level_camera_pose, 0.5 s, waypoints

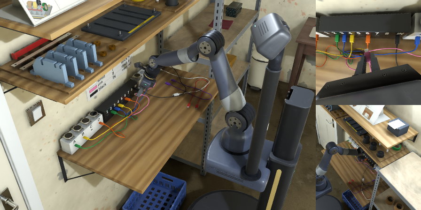R -114 1067 1519, -44 89 7, 18 1 98, 16. Base. Camera 2085, -1 60 80, 100 1 0
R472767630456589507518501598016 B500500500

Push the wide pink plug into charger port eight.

R468775647461589522549500587000
